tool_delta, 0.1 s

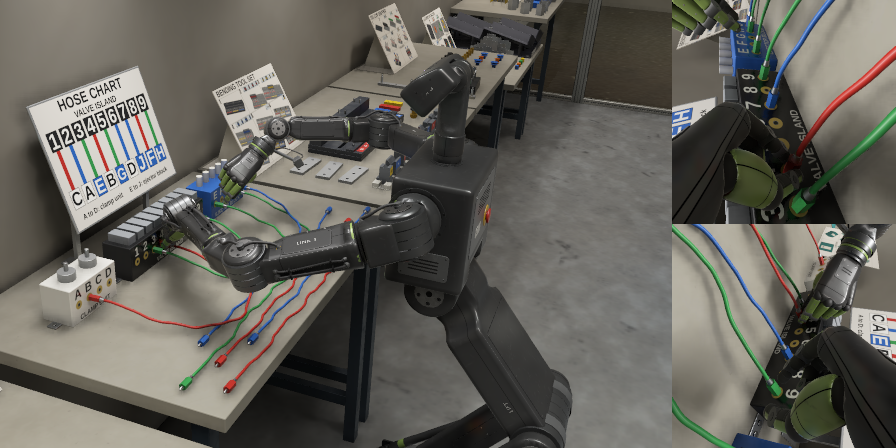R -245 853 1940, -47 86 18, -36 0 -93, 13, tips 15 27 124, 15 67 125, 7 43 74, -10 41 66, -21 39 59. L -383 902 1757, -59 77 26, -34 5 -94, 0, tips 19 -37 123, 16 -60 126, 7 -45 62, -10 -43 56, -22 -42 51. Base. Camera 1804, 2 43 90, 100 -5 0

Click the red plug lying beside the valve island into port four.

R499500502500500500500t500501500i500500500m500500500r500500499l501500499 L501505501499499499500t500473487i506533484m500501501r500500500l500500500 B500500500
